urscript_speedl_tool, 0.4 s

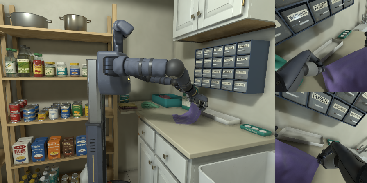R 447 260 1082, 15 95 29, 99 -15 -4, 0, tips 14 44 124, 22 50 126, 4 50 125, -13 47 122, -27 49 110. L 455 265 1287, 14 95 -29, -99 15 3, 0, tips 14 -42 125, 21 -52 126, 4 -49 126, -12 -47 121, -27 -49 109. Base. Camera 1286, 0 13 99, 100 -1 0

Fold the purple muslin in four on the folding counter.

speedl(in_tool([0.002, -0.014, -0.004, -0.02, 0.00, -0.01]), a=5) # right
rq_move(254) # right
set_thumb([0.000, 0.000, 0.000]) # right
set_index([0.000, 0.000, 0.000]) # right
set_middle([0.000, 0.000, 0.000]) # right
set_ring([0.000, 0.000, 0.000]) # right
set_little([0.000, 0.000, 0.000]) # right
speedl(in_tool([0.000, 0.013, -0.006, 0.02, 0.00, 0.01]), a=5) # left
rq_move(255) # left
set_thumb([0.000, 0.000, 0.000]) # left
set_index([0.000, 0.000, 0.000]) # left
set_middle([0.000, 0.000, 0.000]) # left
set_ring([0.000, 0.000, 0.000]) # left
set_little([0.000, 0.000, 0.000]) # left
set_base([0.000, 0.000, 0.000])
